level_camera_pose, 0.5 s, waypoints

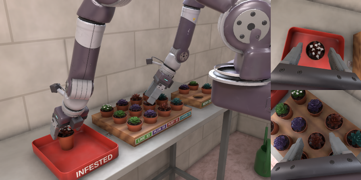R 55 353 932, -55 84 -4, -8 -1 100, 75. L -244 373 688, -39 82 43, 73 0 68, 74. Camera 1297, -1 32 95, 100 2 0
R514588483445584496492499600075 L439593422461582543573500568074

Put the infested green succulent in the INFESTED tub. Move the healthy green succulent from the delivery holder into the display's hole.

R530577498445583507512499599075 L446579431465581546580500561074
